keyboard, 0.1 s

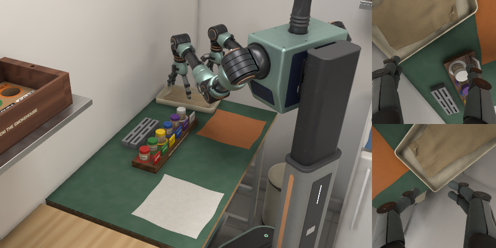R 159 981 1955, -1 100 0, -52 0 86, 56, tips 0 -37 145, 12 36 147, -12 36 147. L -11 980 1836, -1 100 1, 57 2 -82, 126, tips 0 75 146, 12 -74 146, -12 -74 147. Base. Camera 1106, 1 54 84, 100 -2 0

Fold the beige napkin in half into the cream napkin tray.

R> a1 f5 w6
